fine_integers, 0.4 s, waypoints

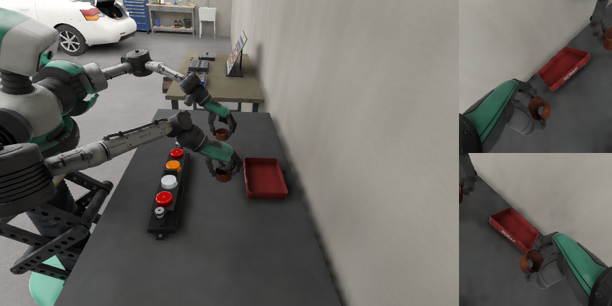R 644 -79 123, 13 2 -99, 98 15 13, 44, tips 15 18 124, 24 77 125, 6 77 125, -10 43 56, -22 42 51. L 640 161 122, 11 -1 -99, -98 15 -11, 44, tips 15 -17 124, 24 -77 125, 6 -77 125, -10 -43 56, -22 -42 51. Base. Camera 628 -637 596, 5 81 -58, 100 -2 5
64418,-7904,12305,19924,23135,1474,4414,1518,1812,12442,2392,7716,12522,614,7736,12481,-990,4297,5584,-2174,4162,5108,63953,16137,12184,-19957,23232,-1305,4436,1522,-1727,12447,2409,-7668,12530,641,-7658,12490,-1004,-4316,5583,-2186,-4151,5063,0,0,0

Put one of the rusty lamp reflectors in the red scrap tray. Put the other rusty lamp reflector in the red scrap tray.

64204,-7923,12440,19941,23098,1531,2988,1783,4652,11718,2201,6126,12222,611,6355,12096,-1002,4326,5563,-2136,4161,5108,63780,16088,12353,-19943,23219,-1320,3002,1720,-4603,11712,2201,-6111,12244,629,-6200,12102,-1017,-4341,5574,-2107,-4070,5104,2915,1445,-1
